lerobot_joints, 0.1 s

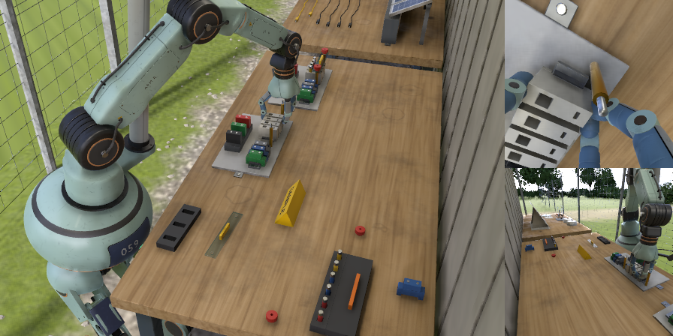R joints -74 41 81 -13 56 62, 152 567 44, 2 1 -100, 95 32 3, 33, tips 0 -62 146, 5 4 146, -5 4 146. Torso joints 228. Base. Camera 895 -664 935, -46 65 -60, 82 57 0
{"j1.pos": -73.8, "j2.pos": 40.6, "j3.pos": 80.6, "j4.pos": -12.7, "j5.pos": 55.7, "j6.pos": 61.8, "grip.pos": 23, "thumb_x.pos": 0.0, "thumb_y.pos": -61.5, "thumb_z.pos": 145.7, "index_x.pos": 4.6, "index_y.pos": 3.6, "index_z.pos": 145.9, "middle_x.pos": -4.6, "middle_y.pos": 3.6, "middle_z.pos": 145.9, "t1.pos": 228.1, "forward.pos": 0.0, "left.pos": 0.0, "turn_left.pos": 0.0}

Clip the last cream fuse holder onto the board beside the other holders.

{"j1.pos": -73.9, "j2.pos": 40.6, "j3.pos": 80.9, "j4.pos": -13.3, "j5.pos": 55.3, "j6.pos": 62.3, "grip.pos": 27, "thumb_x.pos": 0.0, "thumb_y.pos": -65.5, "thumb_z.pos": 147.7, "index_x.pos": -2.4, "index_y.pos": -1.4, "index_z.pos": 138.9, "middle_x.pos": 2.4, "middle_y.pos": -1.4, "middle_z.pos": 138.9, "t1.pos": 228.1, "forward.pos": 0.0, "left.pos": 0.0, "turn_left.pos": 0.0}
